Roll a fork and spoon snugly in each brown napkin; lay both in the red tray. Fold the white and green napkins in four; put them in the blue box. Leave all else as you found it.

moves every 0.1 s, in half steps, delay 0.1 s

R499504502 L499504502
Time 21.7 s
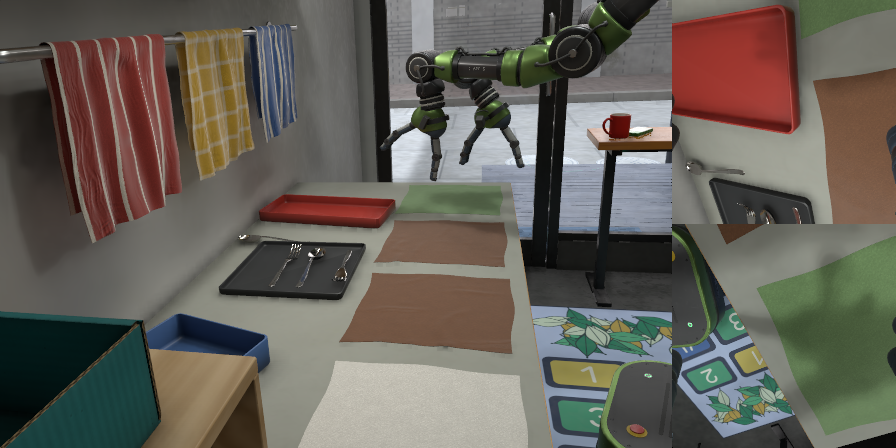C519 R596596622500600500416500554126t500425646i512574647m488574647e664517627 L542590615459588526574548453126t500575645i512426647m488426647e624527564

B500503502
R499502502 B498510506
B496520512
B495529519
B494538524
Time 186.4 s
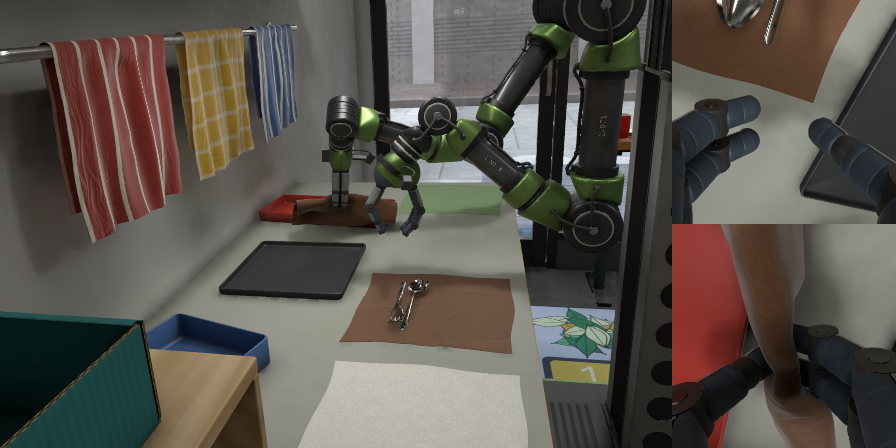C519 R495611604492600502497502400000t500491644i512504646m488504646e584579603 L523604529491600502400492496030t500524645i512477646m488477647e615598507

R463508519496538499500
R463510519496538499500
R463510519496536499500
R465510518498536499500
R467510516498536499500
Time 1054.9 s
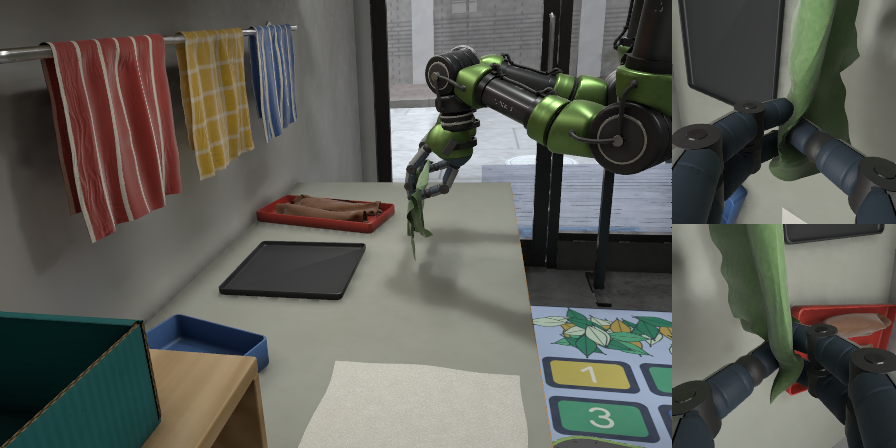C519 R547585576442580514422441519000t500493646i512505647m488504647e647548549 L534585524444582514580557481000t500508646i512497647m488496647e604548454

hold
hold
hold
hold
hold
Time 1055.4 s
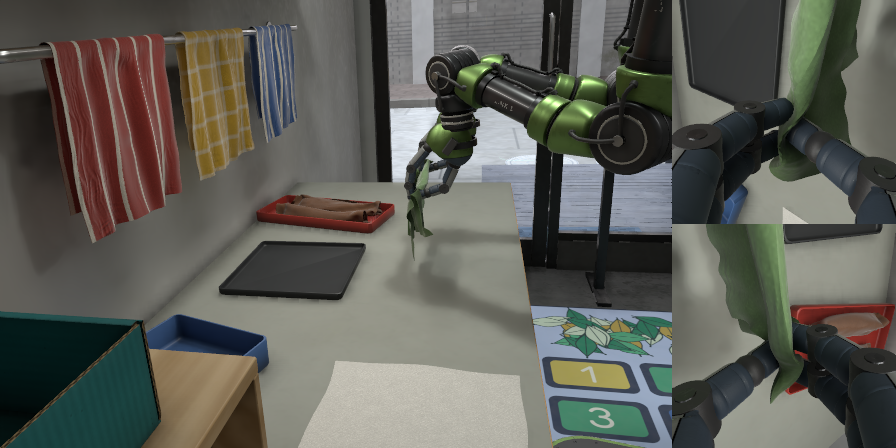C519 R547585576442580515422440519000t500493646i512505647m488504647e647548549 L534585524444582514580557481000t500508646i512497647m488496647e604548454

hold
hold
hold
hold
hold
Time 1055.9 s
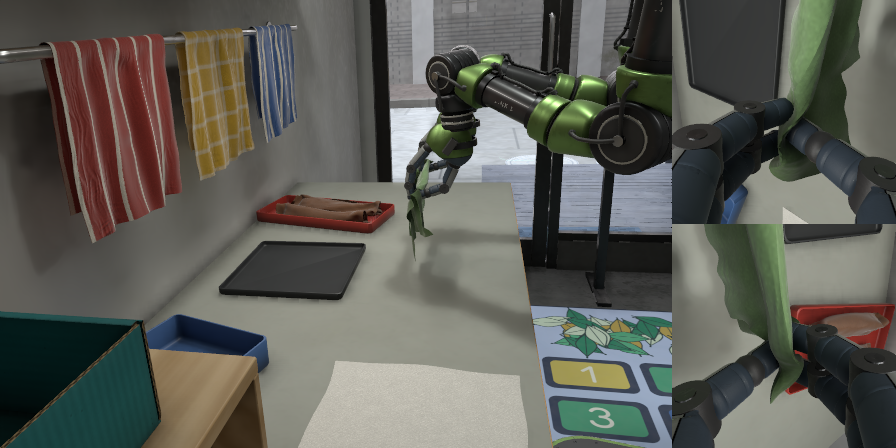C519 R547585576442580515422440519000t500493646i512505647m488504647e647548549 L534585524444582514580557481000t500508646i512497647m488496647e604548454

hold
hold
R479502507 L477504506
R453506511500500498500 L453506511498500499500
R434508516499500496500 L434508516497500497500
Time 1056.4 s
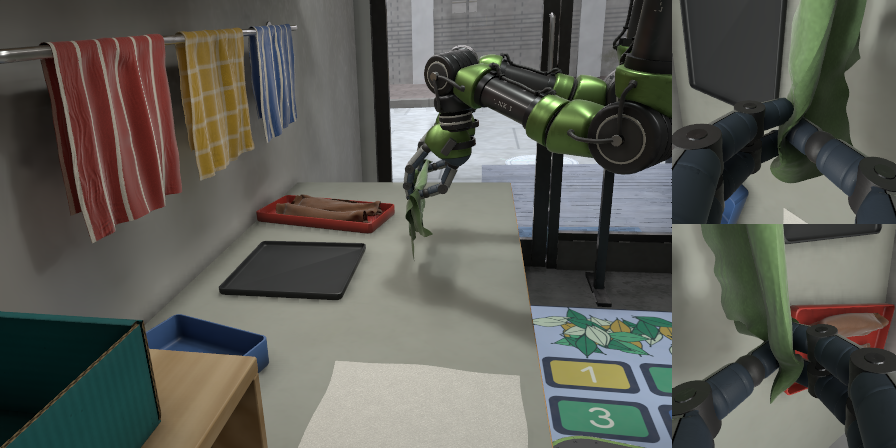C519 R545585576442580515422440519000t500493646i512505647m488504647e647548549 L532585524444582514580557481000t500508646i512497647m488496647e603548454

R428508517 L428510515
R426508517499500496500 L426510516499500496500
R432510516499502496500 L433510514499500496500
R457520510498502492500 L457520508498500492500
R484532504497500488500 L484532502497500488500
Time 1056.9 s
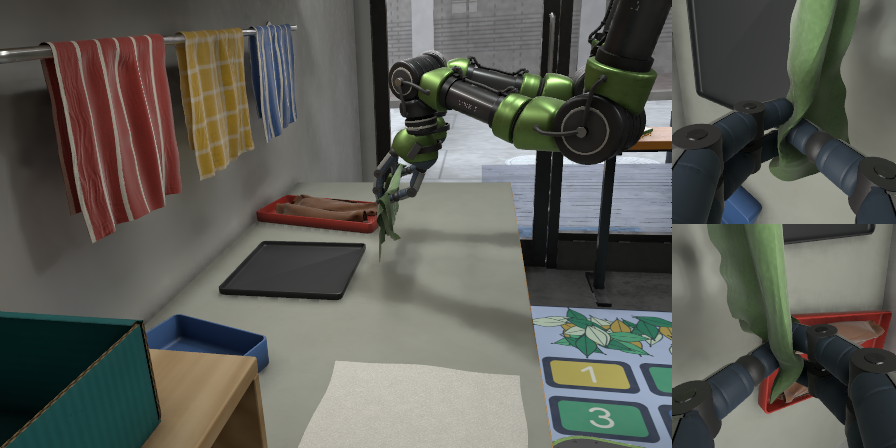C519 R531587580444582514420443519000t500493646i512505647m488504647e632545553 L518587528447584513581555480000t500508646i512497647m488496647e594546463

R504540499497500486500 L503542497497500486500
R512546497496500484500 L511546495496500484500
R514546497496500484500 L513548495496500484500
R516548496496500484500 L515548494496500484500
R521546495497500486500 L521548493497500486500
